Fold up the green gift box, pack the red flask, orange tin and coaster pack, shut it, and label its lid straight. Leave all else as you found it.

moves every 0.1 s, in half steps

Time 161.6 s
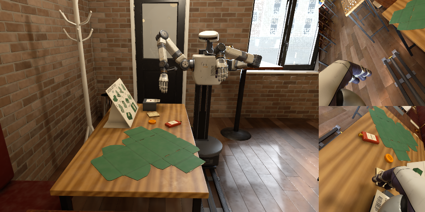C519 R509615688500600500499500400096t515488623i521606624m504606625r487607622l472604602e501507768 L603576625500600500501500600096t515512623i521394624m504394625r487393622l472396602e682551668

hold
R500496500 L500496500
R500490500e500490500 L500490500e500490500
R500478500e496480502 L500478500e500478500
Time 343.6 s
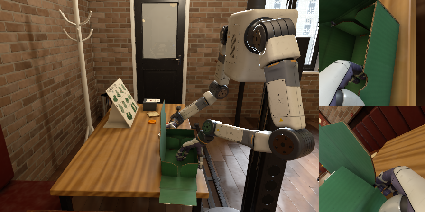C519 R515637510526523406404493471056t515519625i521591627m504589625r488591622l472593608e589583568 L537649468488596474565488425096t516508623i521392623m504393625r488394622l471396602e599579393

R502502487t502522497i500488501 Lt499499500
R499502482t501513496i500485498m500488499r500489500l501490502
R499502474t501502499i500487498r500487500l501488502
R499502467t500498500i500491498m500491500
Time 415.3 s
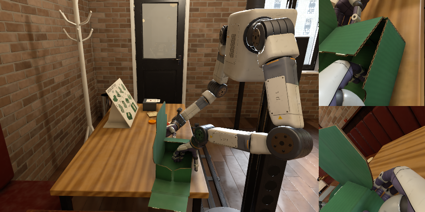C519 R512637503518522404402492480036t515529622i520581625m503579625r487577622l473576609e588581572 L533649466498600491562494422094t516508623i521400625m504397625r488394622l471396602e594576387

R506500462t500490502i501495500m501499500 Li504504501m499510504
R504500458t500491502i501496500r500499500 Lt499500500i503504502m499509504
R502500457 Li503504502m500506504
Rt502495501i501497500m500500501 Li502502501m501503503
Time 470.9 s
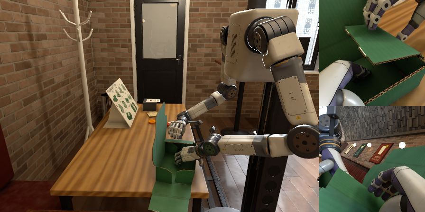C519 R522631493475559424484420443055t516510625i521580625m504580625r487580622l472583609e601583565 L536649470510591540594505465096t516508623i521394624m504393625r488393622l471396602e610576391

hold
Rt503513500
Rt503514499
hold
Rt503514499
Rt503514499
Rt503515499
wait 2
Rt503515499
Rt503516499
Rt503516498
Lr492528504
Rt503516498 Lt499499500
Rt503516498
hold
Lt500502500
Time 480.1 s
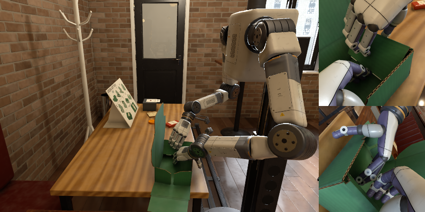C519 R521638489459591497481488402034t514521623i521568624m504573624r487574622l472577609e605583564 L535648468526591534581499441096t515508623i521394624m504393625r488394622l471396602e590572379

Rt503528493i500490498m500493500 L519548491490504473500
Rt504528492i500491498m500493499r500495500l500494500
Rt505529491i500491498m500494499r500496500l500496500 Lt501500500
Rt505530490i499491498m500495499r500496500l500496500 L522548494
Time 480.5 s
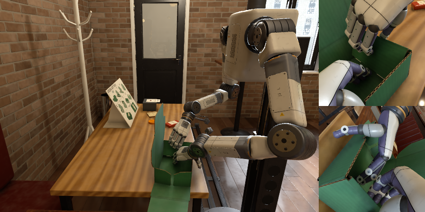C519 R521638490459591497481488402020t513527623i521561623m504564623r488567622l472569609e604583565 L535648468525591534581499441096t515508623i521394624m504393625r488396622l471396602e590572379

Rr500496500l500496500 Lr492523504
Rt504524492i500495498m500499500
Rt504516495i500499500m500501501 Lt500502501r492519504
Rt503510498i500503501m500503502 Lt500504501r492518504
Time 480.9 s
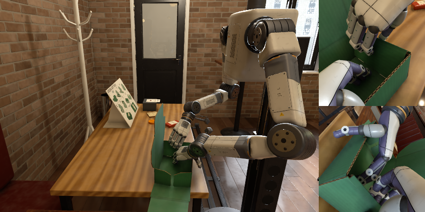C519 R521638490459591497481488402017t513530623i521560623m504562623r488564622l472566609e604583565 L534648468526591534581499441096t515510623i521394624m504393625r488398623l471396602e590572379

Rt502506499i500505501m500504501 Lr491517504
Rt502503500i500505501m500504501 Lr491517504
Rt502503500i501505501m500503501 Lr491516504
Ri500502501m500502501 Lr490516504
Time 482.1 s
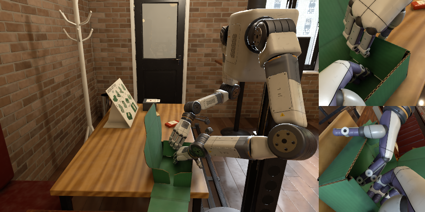C519 R521638489458591500482492402027t515525625i521567625m504567626r488567622l472569609e604583564 L535648468526591534581499441096t515513623i521394624m504393625r488396622l471396602e590572379

R492510494513498502500t503508499
R492508497 Lr488511503
Rt503509498i501500500 Lt500499500r488511503
R493504500t503510498 L493502500500500500500r488511503
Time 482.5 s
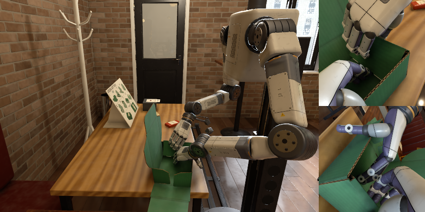C519 R521639489457590503483496402027t515525625i521567625m504567626r488567622l472569609e605584561 L535648468525591534581499441096t515513623i521394624m504393625r487395622l471396602e590572379

hold
Ri500499500 Lr491508502
R498502499t501507499 Lr499497500
Ri499497500 L503510500r500495499
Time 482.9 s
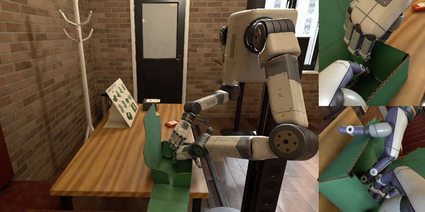C519 R520639488457590503483496402025t516528624i521569626m504567626r488567622l472569609e605584561 L534647467523591534581502441096t515513622i522394624m504393625r481403624l469396603e591571379

Lt500499501r501494499
Rt501506499i500496500 Lr501493498
Rt501506498 Lr501492498
Ri500496499 Lr501491498l502500500
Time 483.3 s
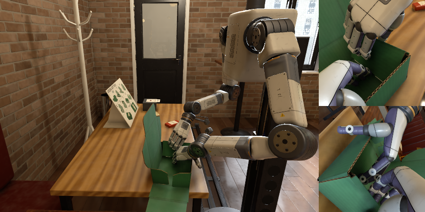C519 R520639488457590503483496402024t516528624i521568626m504567626r488567622l472569609e605584561 L534647467524591534581500442096t515512623i522394624m504393625r484395622l471395602e591572379

Rt500506498i500496499 L502506504502502494500r501493498
L498502509506500495500r502496498
Ri500496499 L497500510511500496500r503498499
L500500510514502495500r503501500
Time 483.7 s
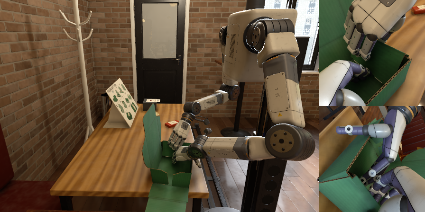C519 R520639489457590503483496402024t515527624i521566626m504567626r488567622l472569609e605584561 L534647469527588539581501442096t515513623i521395624m504393625r486390621l472395602e589571379

Rt501506499 L500508507510502497500i500499500r502503501
L501518506
Ri500499499 L501522506
L502526504
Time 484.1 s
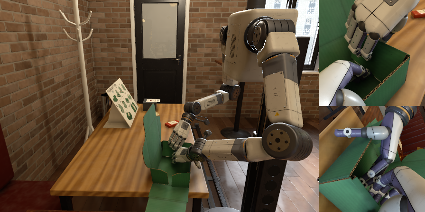C519 R520639488457590503483496402024t514527624i521564625m504567626r488567622l472569609e605583561 L533649469526587542581504442096t515513623i521395625m504393625r490392621l472395602e586571378

Rt502507499 L504526505i501498499r497501501
Rt503507499i500501501 L505524504r497502501
Ri500502501
hold
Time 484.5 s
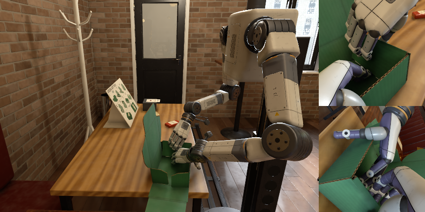C519 R520639489457590503483496402024t514527624i521566625m504567626r488567622l472569609e605584561 L533649469524587543581506442096t515513623i521396625m505393625r492392620l472395602e586571378

Rt503505499i500503500m500502500r500502500l500502500 L508520503497502490500i501496499r493502502
R498500496t504505499 L506522505498502489500t500498500r493503502
R496500495500502500500t504504499 L506524505501504486500i501496498r492503502
R496500492t504503499i500502500m500502500r500502500l500502500 L505524504501504486500t500499500i501496498
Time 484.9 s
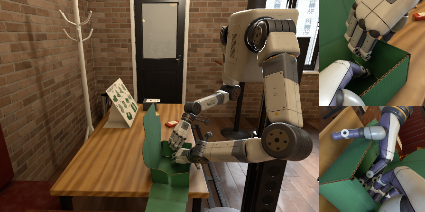C519 R520639488457590504482496402028t515525625i521568625m504569626r487569622l472571609e605584561 L533650470524586545582507443096t516511623i520396625m505393625r492391620l472395602e585570378

R496500492498502499500 Li502495498r493504502
R496498495487500498500t503503499i500502500m500502500r500502500l500502500 L506522502498504486500t500501500
R497494500472498494500i500502500l500502500 Li502494498r492507503
R498492503464496491500m500501500r500501500 L506522502t499501500i502494498r492508504
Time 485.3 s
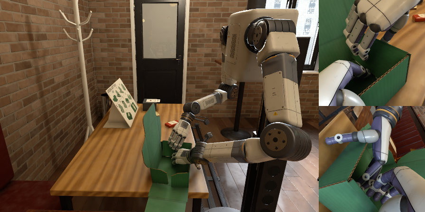C519 R520638487459591492483484403035t515521625i521571625m504571626r487571622l472573609e603583565 L533650470524585546582508443096t516512623i521395624m505393625r492389620l472395602e584570378

R495490504463496490500t503505499i500502500m500502500r500502500l501502500 Li502494498m499501501r491509504
R495492504463496490500e449476569 Lm499501500r491510504
R495492504463496490500t503507498e452474562 Lr491511504
R494494505464496491500t502507498i500501500l500501500e471484536 Lr490511504
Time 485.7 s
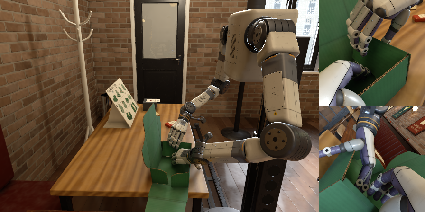C519 R520636488466588468484461409039t516518624i521572625m504573626r487573622l473575609e593578579 L533650470524585546582508443096t515512623i521392623m505394625r491390621l472395602e584570378

R494494508466496492500t502508498e504500501 Li502498499r490512504
R494494508463496493500i500501500m500501500r500501500l500501500e526512475 Lt500499500i502499500r490512504
R494492505462496494500 Lr489513504
R494492505459498495500t501507499i500501500m500502499r500502500l500502500 Lt500499500i502500500r489513504
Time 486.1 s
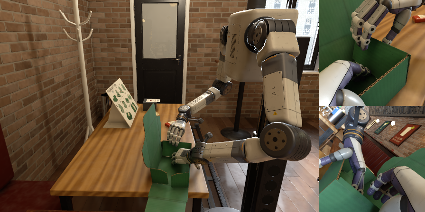C519 R520635489471579446484440421040t516518624i521573625m504573626r487574622l473576609e596579576 L533649470523585547582508443096t515511623i521392623m504394625r491391621l472395602e584570378

R494492505459498495500m500501500 Lt500499500r489514503
R494494505461498496500t501507500i500502500m500501500 Lr489514503
R492492504461498496500t501508500i500501500m500501500 Lt500499500i502500500r488514503
R494494505462504497500i500501500r500501500l500501500 Lt500499500i502500500r488514504
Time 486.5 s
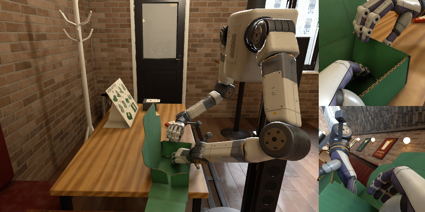C519 R520633490474562426482421441044t516515625i521575625m504575625r487575622l473577610e598583568 L533649470523585547582509443096t515511623i521393624m504394625r489392621l472395602e584570378

R495494504470518497500t501510499 Lt500498500i502500500r488515504
R497496500477530498500i500501500m500501500 Lt500498500i502501500r488515504
R497496500478534499500 Lt500498500
R497496500478534499500r500501500l500501500e541504451 Lt500498500r488515504
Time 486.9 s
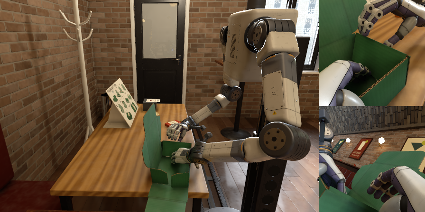C519 R519632491459550423471413459045t514515625i521576625m504576625r487576622l473578610e605584559 L533649471523585547582509443096t515508623i520393623m504394625r488392621l472395602e583570378

R496496499478534499500t502512498 Li503502501
R496498499477534498500i500501500m500501500 Lt500499501i503503502
R495496496477534498500 Lr488515503
R494498498478530493500t504511499
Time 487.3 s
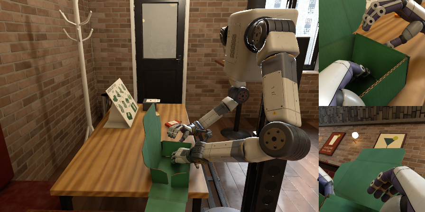C519 R519631493443540429462410480045t512516624i521576625m504577625r487577622l473579610e613584548 L533649471523585547581509443096t515508624i521395624m504394625r488392621l472395602e583570377

R491498498475524487500 Li503503500r488516503
R487500500471516479500t506511499r500501500l500501500
R486502499471512476500t507511499 Lt500500499i503502500
R486502499472512474500t509510499i500501500m500501500e506498485 Li502505502r489516503
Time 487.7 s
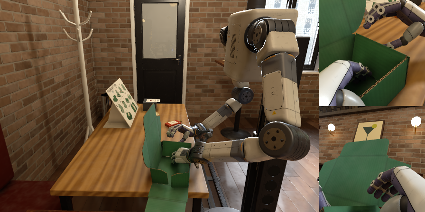C519 R518632495440537429446416501044t511518624i521577625m504577625r487577622l472579610e616583542 L533649471523585547581509443096t515508623i521395624m504394625r487393621l472395602e583570377

R486500499472512474500e510496487 Li502507503
R487502498470510473500t510509500e510498487 Lt501500500i502509503
R487504498471506471500t511508500e505498494 Li502507501
R485504496471502471500t512507500r500501500l500501500e502500501 Li502505501
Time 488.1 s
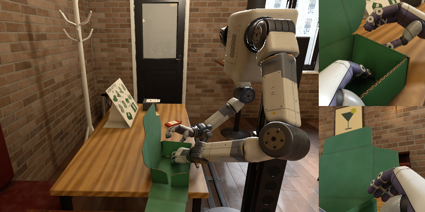C519 R517633496444536425431430518043t511520624i521577625m504578625r487578622l472579610e619583541 L533649471524585547581509442096t516509623i521401626m504394625r487393621l472395602e583570377

R485504496471502471500t512505500e500500497 Li502503501
R486506495471502471500t513504500e502500491 Li501505502
R485506494471500471500t513503500e499500494 Lr490515503
R485506494473500470500t514500500i500502500m500502500r500502500l500502500e499500502 Li501503500
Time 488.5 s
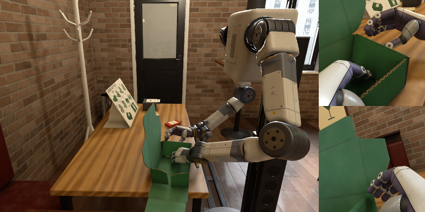C519 R516635497451533419418451530041t513521624i521577625m504578625r487578622l472580610e619582542 L533649471523585547581509442095t516508623i521403627m504394625r486393621l472395602e583570377

R483506493474500468500t514498500e499500502 Li501501500r491515504
R483506493475500467500t514495500i500504500m500504500r500503500l500503500e497500508 Li501499499
R483506493477498468500t514493500 Li501501500
R483508493477498468500t514490500i500504500m500504500r500504500l500504500
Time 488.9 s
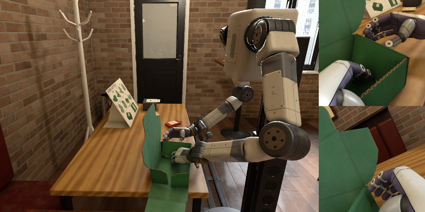C519 R514637498460530414409476534048t516518624i521581625m504582625r487581622l472584610e618582546 L532649471523585547581509443095t516508623i521403626m504394625r487393622l472395602e583570377

R482508491475498467500t513490500e485504526 Li501502501
R483506490480498470500t511487500i500504500m500504500r500505500l501502500e486502522 Lt499500500
R486502489487498480500t510487500l500503500
R486500489t508486500i500505500m500505500r500505500l501502500 Li501500500r492515503
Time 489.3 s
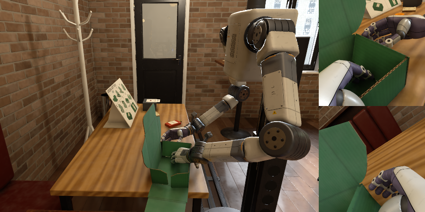C519 R512638499467527410406496533061t520509624i522585625m504586625r487586622l472588609e615583553 L532649470523585547581509443095t515508623i521404627m504394625r487393622l472395602e583570377

R487500488t507488500l500503499 Li501498499
R490500487497502498500t506491500l500503499 Li500498499
Rt505493500 Li500497499
Rt503494500
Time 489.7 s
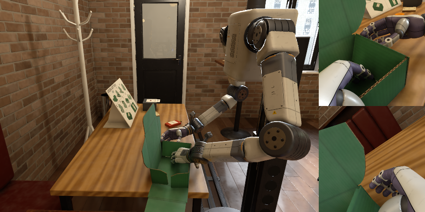C519 R512638499467526409406498533069t520505624i522588625m504589625r487589622l473591609e614583554 L532649470523585547581509443095t515508623i521403626m504394625r487393622l472395602e583570377

Rt502494500 Li500498500
R495498486500502500500t501495500 Li500499500r493515503
Rt500495500 Lt501500500
R495500486t500495500
Rt500492500i499503500m500503500r500503500l500502499
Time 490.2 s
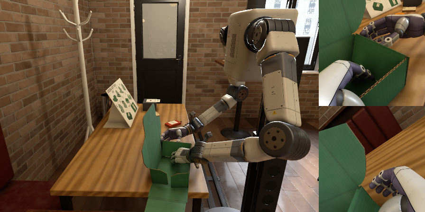C519 R511638499467526409406498533069t519504625i522588625m504589625r487589622l472591609e614583554 L532649470523585547581509443095t516508623i521403626m504394625r487393621l472395602e583570377

R492502487t499492500
R490502487498502499500t499490499i500505500m500505500r500505500l500504498 Lt500502500
R490504487500500497500t498490499l499505498
R490504487t498488498i500505500m500505500r500505500l499506497 Lt500501500
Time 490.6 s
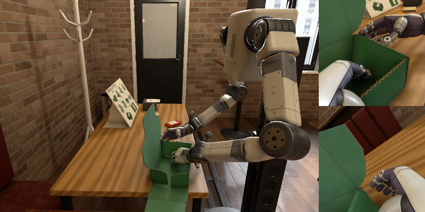C519 R510638499468525409405499533078t518500625i521593625m504594625r487594622l473591608e612583556 L532649470523585547581509443096t516511623i521403626m504394625r487393621l472395602e583570377

R491504488500502497500t498490498i500504500m500504500l499506497 Lt500498500r494514504
R491504488498502499500t498492498 Lt500497501
R493504490t498494499l499505498
R494502491t499497500
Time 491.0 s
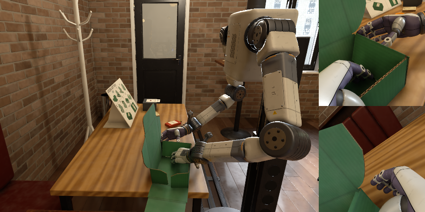C519 R509638499469525408405500532089t516493623i521597625m504597625r487597622l473595607e611583556 L532649470523585547582509443096t516509623i521402626m504394625r487392621l472395602e584570377

Lt499499500
Rt499499500
Rt499500500 Li500501500r494516504
Rt499501500
hold
Rt500502500 Lt500501500
Rt500503500 Lr493515503
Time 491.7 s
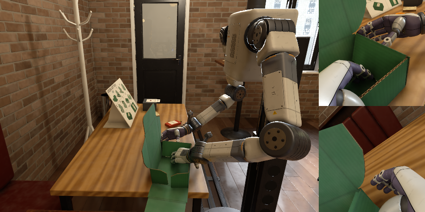C519 R509638499469525408405500532090t515493624i521597625m504597625r487597622l472598606e611583556 L532649470523586547582509443095t515509623i521403626m504394625r488393622l472395602e584570377

Li500501500
Rt500504501 Lt500499500
Rt500505501 Lt501497500
Lt501498500i500502501
Rt500506501
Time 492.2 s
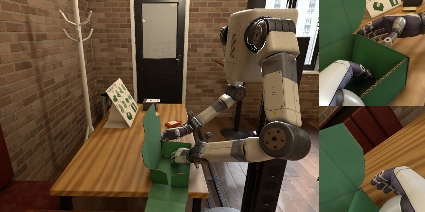C519 R509638499469525408405500532089t515494624i521597625m504597625r487597622l472598606e611583556 L532649470523585547582509443094t516508623i520404626m504394625r487393621l472395602e584570377

hold
Rt500506501 Li500502500
Rt500507501 Li500502500
Li501500500
Rt500508501
hold
Rt500508502
Lt499500500i501499500
Rt500509502
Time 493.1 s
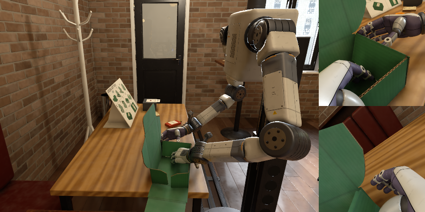C519 R510638499470525408405500531088t515495624i521597625m504597625r487597622l472598606e611583556 L532649470523585547582509443093t516508623i520405627m504394625r488393621l472395602e583570377

Li501498499
hold
Rt499509501 Li501497499r494516504
Li501498500
Rt499510501
Rt500509501 Li500499500
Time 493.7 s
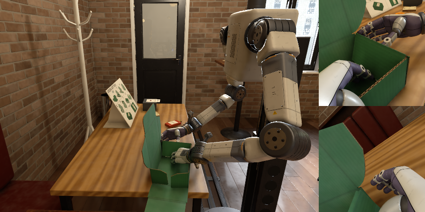C519 R510638499470525408405500531084t514498625i521597625m504597625r487597622l472598606e611583556 L532649470523586546582509443094t515508623i521404626m504394625r488393621l472395602e584570377

Lr494517504
Rt501507501 Lt501500500
Rt502506501
Rt502505501
Rt503503501 Li500499500
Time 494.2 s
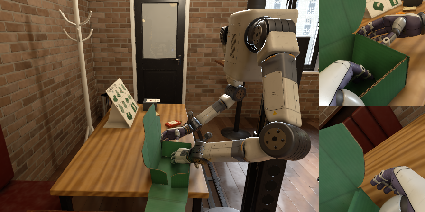C519 R510638499469525408405500532081t513502625i521597625m504597625r487597622l472598606e611583556 L532649470523585547582509443094t516508623i521404626m504394625r488393621l472395602e584570377

R492500491500502500500t503501500
R489498484500490503500t503500500 Li501500500
R485496479501474506500t504499500e458506523 Li501500500
R483496475500466507500t504498500e445506524 Lr493518504
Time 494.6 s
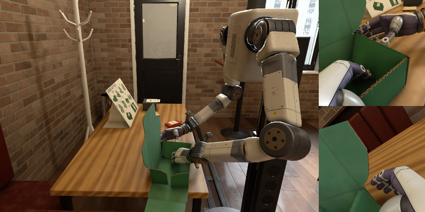C519 R509638497481525405402497519081t513501625i521597625m504597625r487597622l472598606e607584560 L532649470523586547582509443094t516508623i521404626m504394625r488393621l472395602e584570377

R486496475498464506500t505497500e441504519 Li500499500
R493498472498464503500t506496500 Lt499500500
R501498471498464503500
R509498472498464503500t507496500
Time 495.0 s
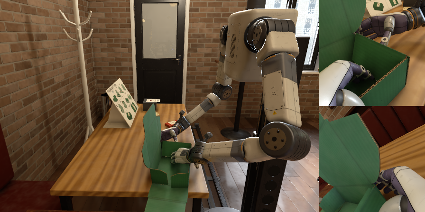C519 R509637493506524403400494492085t514498625i521598625m504597625r487597622l472598606e594584565 L532649470523585547582509443094t515508623i521404627m504394625r488393622l472395602e584570377

R509500474496466502500t507497500
R507500480497478500500
Ri500497500 Li500498499
R503502492500498500500
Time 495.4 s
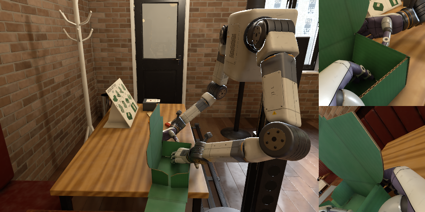C519 R510637491518523404402493480088t516495625i521599625m504598625r487597622l472598606e586583566 L532649470523585547582509443094t515508623i521404626m504394625r488393622l472395602e584570377

Ri500496501
R500500493
Rt503500499i500496501 Li500499500
hold
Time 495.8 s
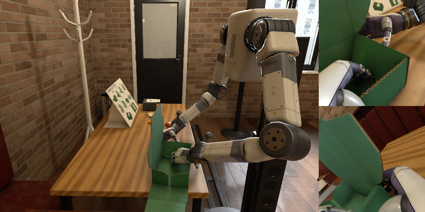C519 R511637491518523404402493479088t517495624i521598625m504598625r487597622l472598606e586583566 L532649470523585547582509443095t515508623i520403626m504394625r488393622l472395602e584570377

Rt502501500i500496501 Li500500501
Lt501500500i500501500
Ri501497501
Rt502502501
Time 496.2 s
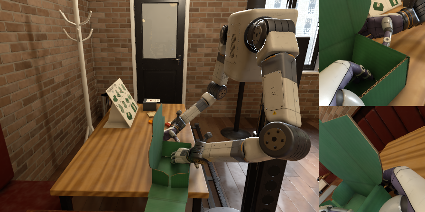C519 R511637491518523404402493480087t516495624i521597626m504598625r487597622l472598606e586583566 L532649470523585547582509443094t516508623i520404626m504394625r488393622l472395602e584570377

Li501502501
Rt501502501 L513526500
L512520501i501503501
Ri500497500 L512518504i501501500
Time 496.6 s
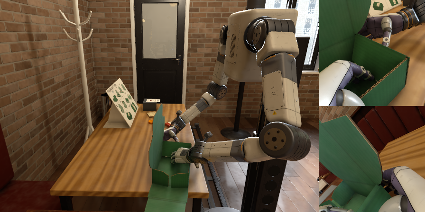C519 R510637491519523404402493479087t516495624i521597626m504598625r487597622l472598606e586583566 L532649470524585546582509443093t516508623i521406627m504394625r487393622l472395602e584570377

Rt501503500 L512518507t499500500i501499499
L513518512i501497499
L515520516i500496499
Rt501504501 L515522521
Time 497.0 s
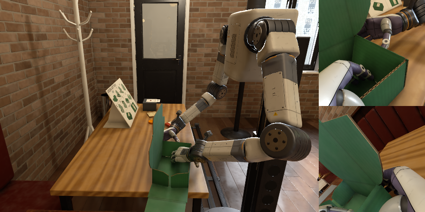C519 R511637491519523404402493479087t516495624i521597625m504598625r487597622l472598606e586583566 L533648472523585547582509443094t515508623i521404626m504394625r484395622l471395602e585571378

L515522524r497516503
Rt501504501i500498501 L515524521i501499500
Rt500504501 L516524519r497513503
L514524515i501500500r498511503
